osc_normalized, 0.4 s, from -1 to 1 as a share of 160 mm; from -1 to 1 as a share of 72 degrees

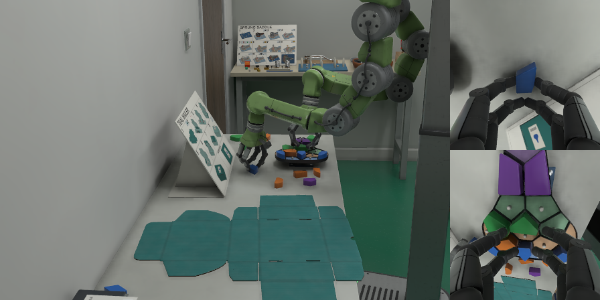R 355 -51 74, 10 26 -96, -95 -26 -17, 57, tips 18 -37 146, 18 36 147, -18 19 143, -18 -19 143. L 520 82 25, 19 -13 -97, 56 83 0, 25, tips 19 20 146, 18 -21 146, -18 -6 141, -18 6 141. Base. Camera -133 1894 769, 36 -87 -34, -93 -37 -3

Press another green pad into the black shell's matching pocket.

[0.028, -0.001, 0.052, -0.033, 0.122, -0.001, 0.57, 0.000, 0.112, 0.001, 0.000, -0.113, -0.003, 0.000, -0.075, 0.010, 0.000, 0.075, 0.010, 0.008, 0.000, 0.093, -0.004, -0.004, 0.021, 0.84, 0.000, 0.000, 0.000, 0.000, 0.000, 0.000, 0.000, 0.000, 0.000, 0.000, 0.000, 0.000, 0.000, 0.000, 0.000]
